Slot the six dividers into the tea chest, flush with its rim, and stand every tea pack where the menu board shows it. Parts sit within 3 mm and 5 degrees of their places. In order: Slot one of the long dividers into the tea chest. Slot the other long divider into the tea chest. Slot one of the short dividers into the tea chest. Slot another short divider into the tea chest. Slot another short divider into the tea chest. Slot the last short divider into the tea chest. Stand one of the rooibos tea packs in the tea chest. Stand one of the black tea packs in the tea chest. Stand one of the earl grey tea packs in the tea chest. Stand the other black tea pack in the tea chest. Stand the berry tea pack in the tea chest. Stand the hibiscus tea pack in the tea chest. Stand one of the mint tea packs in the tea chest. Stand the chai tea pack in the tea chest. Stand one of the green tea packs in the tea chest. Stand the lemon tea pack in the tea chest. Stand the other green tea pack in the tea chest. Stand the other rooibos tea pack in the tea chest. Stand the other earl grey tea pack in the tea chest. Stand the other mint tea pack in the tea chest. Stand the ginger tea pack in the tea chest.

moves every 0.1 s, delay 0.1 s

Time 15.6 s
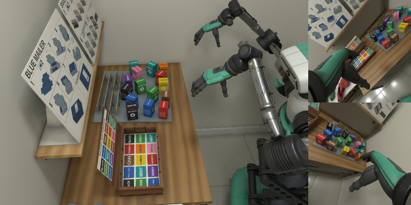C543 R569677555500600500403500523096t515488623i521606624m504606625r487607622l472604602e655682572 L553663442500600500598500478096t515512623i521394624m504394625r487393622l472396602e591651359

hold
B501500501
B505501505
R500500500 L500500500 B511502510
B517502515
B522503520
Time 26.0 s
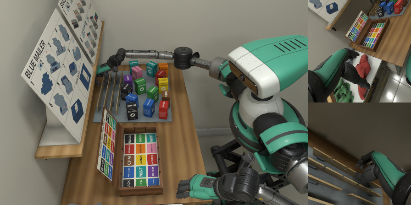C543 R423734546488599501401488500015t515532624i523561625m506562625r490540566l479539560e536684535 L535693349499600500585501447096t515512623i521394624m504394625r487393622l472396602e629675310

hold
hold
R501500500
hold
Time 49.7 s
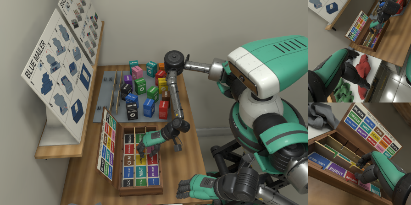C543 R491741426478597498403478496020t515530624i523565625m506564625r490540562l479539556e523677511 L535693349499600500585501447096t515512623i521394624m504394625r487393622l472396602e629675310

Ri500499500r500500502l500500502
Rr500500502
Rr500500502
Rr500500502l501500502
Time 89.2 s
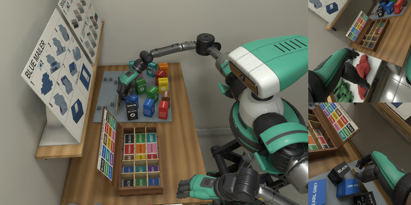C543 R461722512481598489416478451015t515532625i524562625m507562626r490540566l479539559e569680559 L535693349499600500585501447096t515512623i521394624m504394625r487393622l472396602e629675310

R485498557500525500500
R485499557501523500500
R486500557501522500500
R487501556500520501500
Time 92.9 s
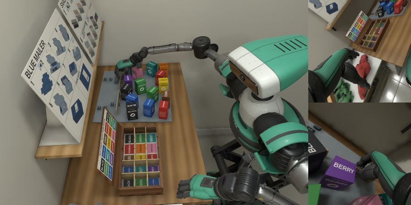C543 R449743570478598500402478500000t515541623i524553625m507553626r490540561l479540555e563683556 L535693349499600500585501447096t515512623i521394624m504394625r487393622l472396602e629675310

R500498500l500500498
R500491500i493473484r500501497l500500498
R500482499
R501471497l500501498
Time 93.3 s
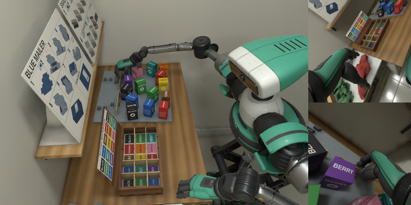C543 R449741570478598500402478499000t515541624i524553625m506553626r491541558l479540553e564682557 L535693350499600500585500447096t515512623i521394624m504394625r487393622l472396602e629675310

R502463493r499501498
R503461486
R504463477
R506468466r500502499l500501500
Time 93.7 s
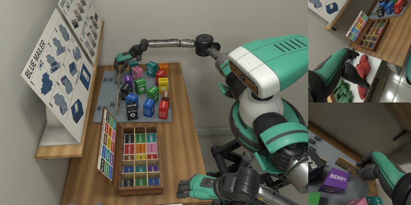C543 R449726566478597500403478500000t515541624i524553625m506553626r490542556l478541551e568680558 L535693349499600500585500447096t515512623i521394624m504394625r487393622l472396602e629675310

R508472456500499500500
R511479449500494500500
R512485446500489500500
R514491445500484500500
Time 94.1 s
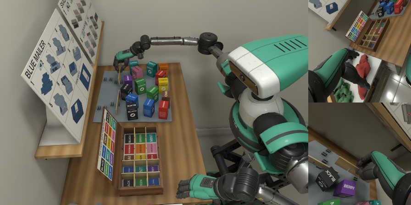C543 R453715546477597500403477494000t515541624i524553625m506553626r490543556l478542551e571679560 L535693349500600500585500447096t515512623i521394624m504394625r487393622l472396602e629675310

R515495444500480500500
R517499445501477500500
R518502445501475500500
R519504446500473500500
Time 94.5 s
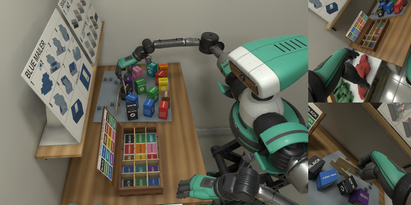C543 R460713523478597495409477466000t515541624i524553625m506553626r490543556l478542551e572679560 L535693350500600500585500447096t515512623i521394624m504394625r487393622l472396602e629675310

R520506446500472500500
R520507446500472501500
R521508446500471501500e486498496
R521508447500471501500e483496494
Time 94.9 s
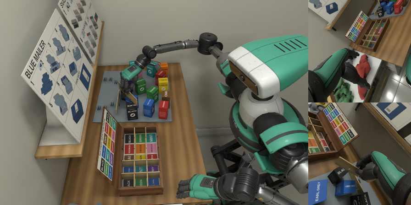C543 R468716499481597487430478433000t515541623i524553625m506553626r490543556l478542551e568679559 L535693350499600500585500447096t515512623i521394624m504394625r487393622l472396602e629675310

R520506447500471501500t509547466i493472484m497472480e479499491
R520507446500472501500e476502489
R519506446500473501500e473501486
R517505446500475501500
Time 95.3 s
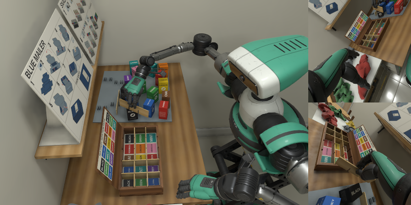C543 R477719476486597481464477409000t515541623i523553626m506553626r490543556l478542551e558679554 L535693349499600500585501447096t515512623i521394624m504394625r487393622l472396602e629675310

R515505445500476501500
R511505444500478501500
R508507444500481500500e464503469
R504509449499487500500e469502470
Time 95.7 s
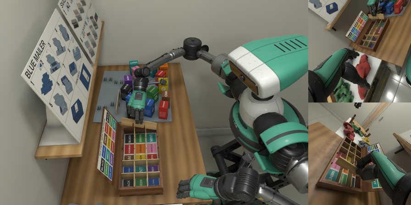C543 R483721452492597478497478403000t515541623i523553626m506553626r490543556l478542551e543680542 L535693350499600500585500447096t515512623i521394624m504394625r487393622l472396602e629675310

R501510458499493501500
R500511471
R499510484
R500507493500500500500
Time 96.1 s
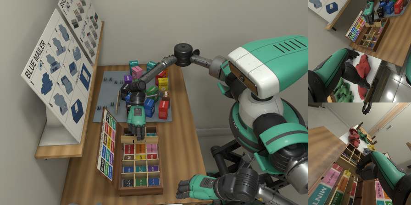C543 R484726436494597477507477403000t515541623i523553626m506553626r490543556l478542551e535682534 L535693349499600500585500447096t515512623i521394624m504394625r487393622l472396602e629675310

hold
hold
hold
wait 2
R500502501501499500500
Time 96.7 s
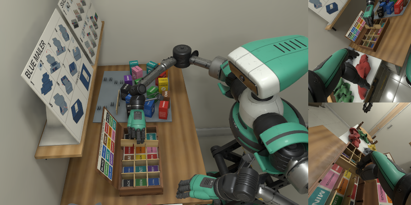C543 R484727435494597477507477403000t515541623i523553626m506553626r490543556l478542551e535682534 L535693349499600500585501447096t515512623i521394624m504394625r487393622l472396602e629675310

R501503501502498499500
R501505500
R501505499
R501505500t508547467i493472483
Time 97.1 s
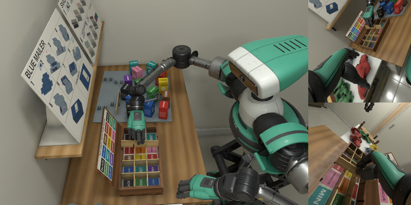C543 R484729435495598479508479403000t515541623i523553626m506553626r490543556l478542551e534683533 L535693349500600500585501447096t515512623i521394624m504394625r487393622l472396602e629675310

R502505500
R502505501
R502506501
R501506500
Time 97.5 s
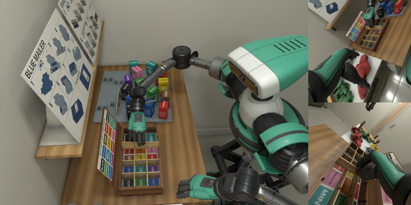C543 R484731435495598479508479403000t515541623i524553625m506553626r490543556l478542551e535684533 L535693349499600500585501447096t515512623i521394624m504394625r487393622l472396602e629675310

R500506500
R499505500500500498500
R498505500500500496500
R498505500500500495500
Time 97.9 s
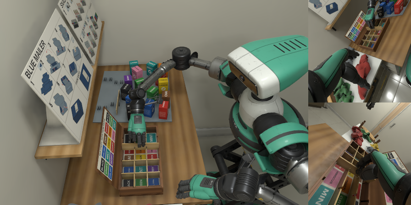C543 R484734435498598479508479403000t515541623i524553625m506553626r490543556l478542551e534685532 L535693349499600500585501447096t515512623i521394624m504394625r487393622l472396602e629675310

R497505500501500496500
R498505500
R500505500500500499500
R500505500
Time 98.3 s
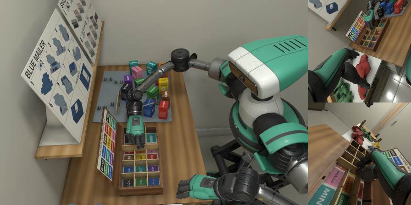C543 R484736435502598479507479402000t515541623i524553625m506553626r490543556l478542551e533686531 L535693349499600500585501447096t515512623i521394624m504394625r487393622l472396602e629675310

R500505500
R500506500e500499500
R500506500
R500505500
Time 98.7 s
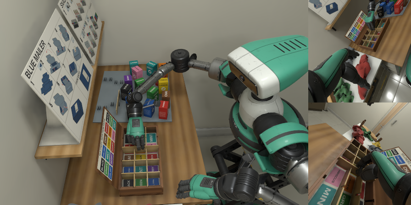C543 R484739435502598479506479402000t515541623i524553625m506553626r490543556l478542551e533686530 L535693349499600500585501447096t515512623i521394624m504394625r487393622l472396602e629675310

R500505501t508546467m497472479
R500505501
R500505500
R500505500
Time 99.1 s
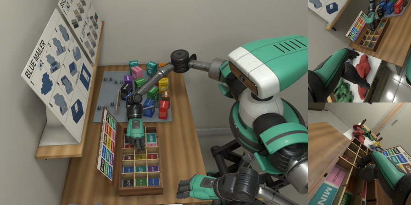C543 R484741435502598479506479402000t515541623i524553625m506553626r490543556l478542551e533687530 L535693349499600500585501447096t515512623i521394624m504394625r487393622l472396602e629675310

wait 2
Rt505535480i494479489m498479486
R500500500t501511496i498494498m499493497
Rt500499500i500501500m500501500
Rt500499500i500501500m500501500
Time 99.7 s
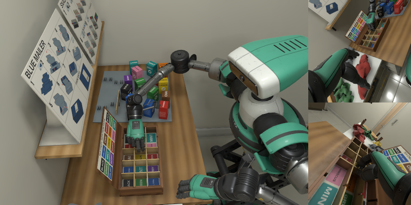C543 R483741435502598479506479402000t515540624i524554626m506554626r490543556l478542551e533688530 L535693349499600500585501447096t515512623i521394624m504394625r487393622l472396602e629675310

Rt500499500i500502500m500502500
R501500500t500498499i500502499m500502499
Rt500494500i500506499m500507499r500499502l500499501
Rt500490500i500508499m500508499r500498504l501498503
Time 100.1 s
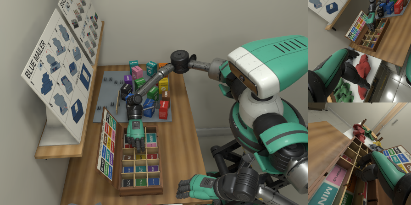C543 R484742435502598479507479402006t515537623i524558625m506558625r490543556l478542551e533688530 L535693349500600500585500447096t515512623i521394624m504394625r487393622l472396602e629675310

Rt500493501i499506500r500496505l501497504
Rr500499506l501499505
Rr500500504
Rr500501503l500500503
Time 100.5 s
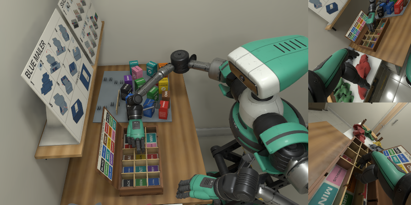C543 R484742435502598479507479402019t515529624i523564625m506564625r490541563l479539557e533688530 L535693349499600500585501447096t515512623i521394624m504394625r487393622l472396602e629675310

Rr500500502
Rr500500502l500500502
hold
Rr500499501
R500498500
R500492500
R500485501500501500500
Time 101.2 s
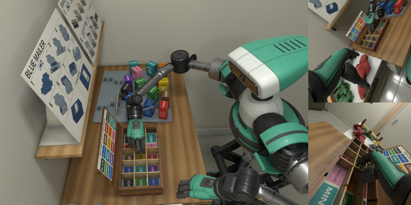C543 R484741435502598479507479402019t515529624i523564625m506564625r490540566l478539559e533687530 L535693349499600500585501447096t515512623i521394624m504394625r487393622l472396602e629675310

R498479507501505501500
R495475516501510502500t500502500i500499500m500498500
R491472527502516502500t500505499e516480522
R487472537503520502500t501515496i499494499m500494498r500501498l500500498e521478526
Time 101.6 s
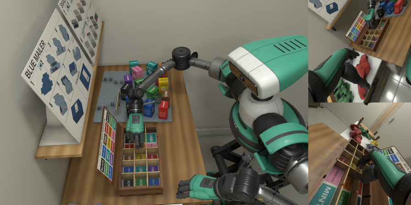C543 R482732440498598480497480402018t515531624i523563625m506563625r490540566l478539559e537681537 L535693349500600500585501447096t515512623i521394624m504394625r487393622l472396602e629675310

R484476544504524503500t500503499i500499500m500499500r500501500l501500500
R482483547505527502500t501509497i500496498m500495498r500500499l501500499
R481488546505528502500t499492502i501502501m500502501r500500501l500500501
R481492545505528502500
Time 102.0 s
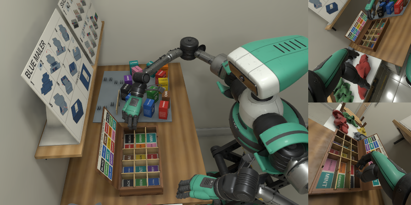C543 R474723459489599489462485409004t516540622i523559624m506559624r490540565l479539559e548676547 L535693349499600500585501447096t515512623i521394624m504394625r487393622l472396602e629675310

R481494544505528501500
R481496544506528501500t500497501
R481498544506528500500e507494504
R480499544506528499500e504494502
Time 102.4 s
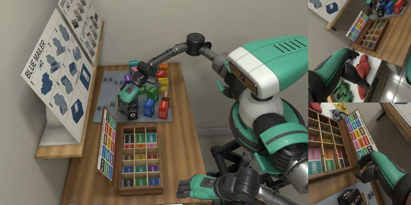C543 R466720479485599502428490431015t515532624i524562626m506562625r490541566l478539559e554674551 L535693349499600500585501447096t515512623i521394624m504394625r487393622l472396602e629675310

R479500545506528499500e501495500
R478503547506528499500
R477506549505528498500
R478510549505526497500
